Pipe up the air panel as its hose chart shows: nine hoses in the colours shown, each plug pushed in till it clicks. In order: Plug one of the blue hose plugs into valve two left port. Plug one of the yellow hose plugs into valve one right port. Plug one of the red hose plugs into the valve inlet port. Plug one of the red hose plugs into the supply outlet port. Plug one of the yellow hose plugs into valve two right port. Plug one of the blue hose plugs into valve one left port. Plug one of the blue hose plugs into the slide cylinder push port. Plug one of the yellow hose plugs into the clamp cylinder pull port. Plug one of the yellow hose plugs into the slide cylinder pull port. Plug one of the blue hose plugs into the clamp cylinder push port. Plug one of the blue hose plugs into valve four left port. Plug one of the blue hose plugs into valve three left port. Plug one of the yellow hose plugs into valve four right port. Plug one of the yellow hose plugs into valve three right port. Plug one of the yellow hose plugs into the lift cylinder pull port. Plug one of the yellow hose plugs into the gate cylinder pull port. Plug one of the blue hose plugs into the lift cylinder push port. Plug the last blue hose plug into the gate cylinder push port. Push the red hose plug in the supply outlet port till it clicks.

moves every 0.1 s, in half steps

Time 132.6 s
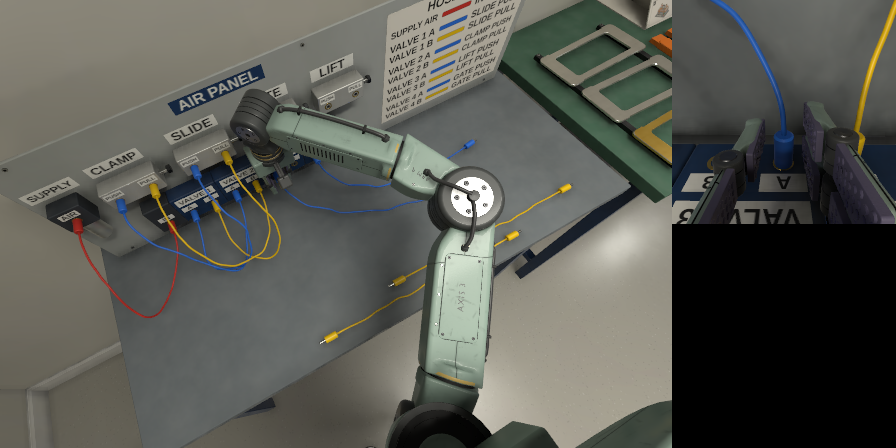C563 R453667363491598516412500453028e540619315

R503494495
R506486487
R517474474499498498500
R528462457497494499500
R551462444497480499500e559480475
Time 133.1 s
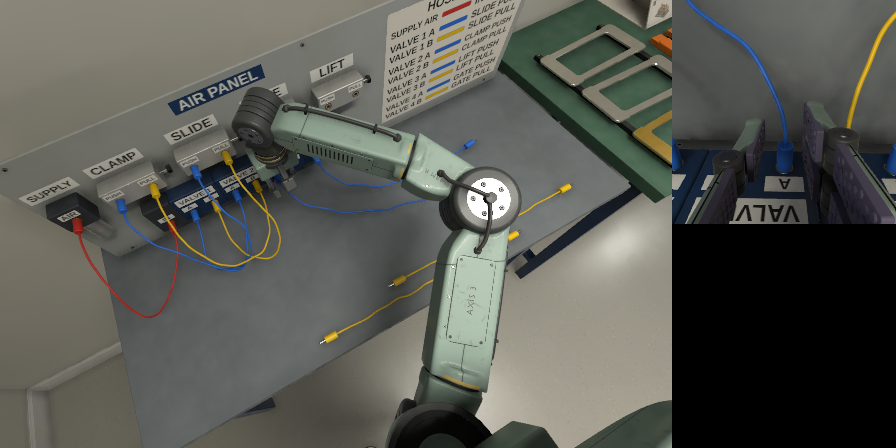C563 R457661356491599515414500450028e544617314

R572474437497462497500e582492468
R592492433496446495500e597508463
R602504432496436495500e603528461
R610512429494430495500e607544455
R610516429495428497500e603550448
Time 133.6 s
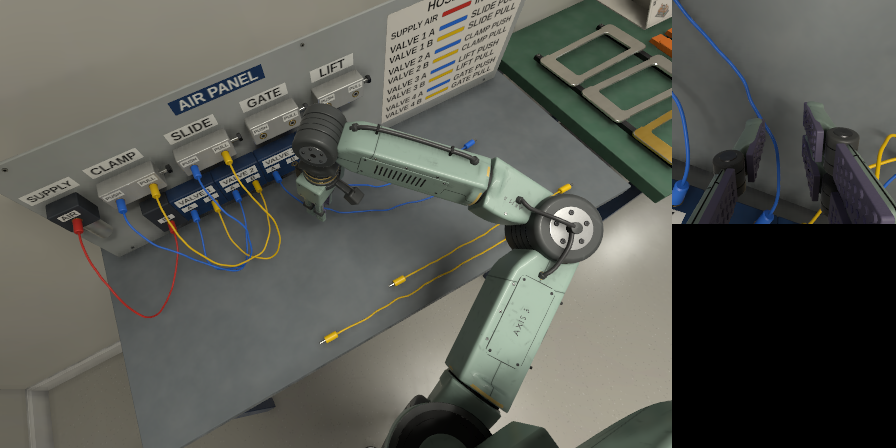C563 R483661339489599508450501413028e569620304

R607520428495430497500e598558444
R608520430496430499500e593556435
R608522430496430501500e591538416
R610526429496428501500e586538408
R606526431497430503500e575530400
